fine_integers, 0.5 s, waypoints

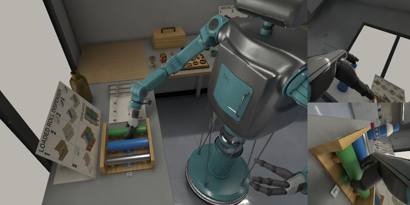R 579 -170 827, 50 -13 -86, 25 97 0, 37, tips 16 21 124, 21 73 125, 4 73 125. L 268 320 1063, 61 -79 -7, -73 -53 -43, 96, tips 15 12 123, 21 -106 124, 4 -106 125. Base. Camera 650 472 1660, -24 -66 -71, -93 37 -4
57869,-16979,82673,3333,25830,-877,3684,1552,2115,12421,2141,7268,12509,426,7331,12516,26785,32022,106287,16344,-13051,18989,9600,1513,1193,12311,2122,-10562,12426,405,-10615,12531,0,0,0

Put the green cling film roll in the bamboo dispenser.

57884,-16927,82645,3330,25830,-881,4856,1537,1557,12435,2155,7875,12531,420,7913,12538,26780,32025,106348,16346,-13046,18990,9600,1512,1192,12312,2123,-10561,12426,405,-10614,12531,-1,-2,-2
